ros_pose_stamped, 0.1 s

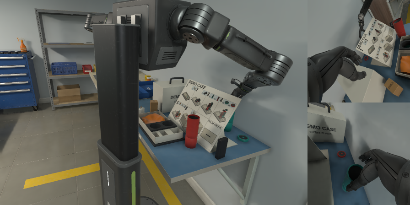R 566 -133 981, -17 29 -94, 86 50 0, 81, tips 12 -9 103, 18 88 105, 3 88 105, -10 88 102, -24 86 87. L 382 328 1122, 11 -17 -98, -53 82 -20, 27, tips 13 -19 104, 20 -59 106, 5 -59 105, -8 -34 55, -18 -33 50. Base. Camera -456 -608 1357, 62 70 -36, 75 -66 3
right_pose: {position: {x: 0.5656, y: -0.1333, z: 0.9806}, orientation: {x: -0.491, y: -0.854, z: -0.086, w: 0.150}}
right_gripper: {position: 0.0806}
right_thumb: {thumb_x: 0.0123, thumb_y: -0.0086, thumb_z: 0.1035}
right_index: {index_x: 0.0176, index_y: 0.0876, index_z: 0.1047}
right_middle: {middle_x: 0.0033, middle_y: 0.0880, middle_z: 0.1050}
right_ring: {ring_x: -0.0102, ring_y: 0.0877, ring_z: 0.1019}
right_little: {little_x: -0.0236, little_y: 0.0861, little_z: 0.0868}
left_pose: {position: {x: 0.3817, y: 0.3283, z: 1.1221}, orientation: {x: -0.281, y: 0.955, z: -0.097, w: 0.027}}
left_gripper: {position: 0.0271}
left_thumb: {thumb_x: 0.0128, thumb_y: -0.0192, thumb_z: 0.1040}
left_index: {index_x: 0.0203, index_y: -0.0591, index_z: 0.1056}
left_middle: {middle_x: 0.0050, middle_y: -0.0588, middle_z: 0.1053}
left_ring: {ring_x: -0.0085, ring_y: -0.0337, ring_z: 0.0552}
left_little: {little_x: -0.0182, little_y: -0.0328, little_z: 0.0501}
base: {forward: 0.0000, left: 0.0000, turn_left: 0.000}

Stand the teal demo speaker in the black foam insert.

right_pose: {position: {x: 0.5654, y: -0.1349, z: 0.9542}, orientation: {x: -0.491, y: -0.854, z: -0.086, w: 0.149}}
right_thumb: {thumb_x: 0.0124, thumb_y: -0.0087, thumb_z: 0.1034}
right_index: {index_x: 0.0176, index_y: 0.0873, index_z: 0.1047}
right_middle: {middle_x: 0.0034, middle_y: 0.0878, middle_z: 0.1047}
right_ring: {ring_x: -0.0102, ring_y: 0.0879, ring_z: 0.1019}
right_little: {little_x: -0.0230, little_y: 0.0864, little_z: 0.0865}
left_pose: {position: {x: 0.3818, y: 0.3284, z: 1.1220}, orientation: {x: -0.281, y: 0.955, z: -0.097, w: 0.027}}
left_gripper: {position: 0.0274}
left_thumb: {thumb_x: 0.0130, thumb_y: -0.0191, thumb_z: 0.1040}
left_middle: {middle_x: 0.0049, middle_y: -0.0588, middle_z: 0.1053}
left_ring: {ring_x: -0.0085, ring_y: -0.0337, ring_z: 0.0553}
left_little: {little_x: -0.0180, little_y: -0.0328, little_z: 0.0494}
base: {forward: -0.0002, left: 0.0003, turn_left: 0.000}
